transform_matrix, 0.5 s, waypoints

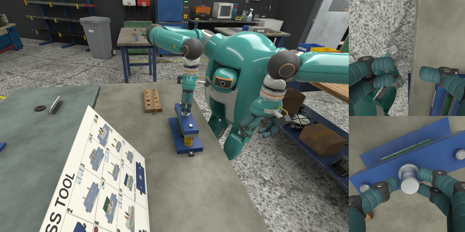R 396 40 157, 2 -1 -100, 70 71 1, 24, tips 0 -20 145, 12 22 146, -12 20 146. L 348 330 176, 0 0 -100, 89 -45 0, 30, tips 0 24 130, 12 -23 131, -12 -23 131. Base. Camera 834 517 553, -51 -65 -57, -80 60 3
right matrix: -0.710 0.704 0.016 0.396 0.704 0.710 -0.008 0.040 -0.017 0.006 -1.000 0.157; gripper: 0.024; thumb: 0.000 -0.020 0.145; index: 0.012 0.022 0.146; middle: -0.012 0.020 0.146
left matrix: 0.447 0.895 -0.004 0.348 0.895 -0.447 -0.005 0.330 -0.006 -0.002 -1.000 0.176; gripper: 0.030; thumb: 0.000 0.024 0.130; index: 0.012 -0.023 0.131; middle: -0.012 -0.023 0.131
base: 0.000 0.000 0.000

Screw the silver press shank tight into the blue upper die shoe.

right matrix: -0.960 -0.281 0.015 0.398 -0.281 0.960 -0.009 0.040 -0.012 -0.013 -1.000 0.157; gripper: 0.023; thumb: 0.000 -0.019 0.144; index: 0.012 0.021 0.147; middle: -0.012 0.016 0.145
left matrix: 0.447 0.895 -0.003 0.348 0.895 -0.447 -0.005 0.329 -0.006 -0.001 -1.000 0.176; middle: -0.012 -0.024 0.131
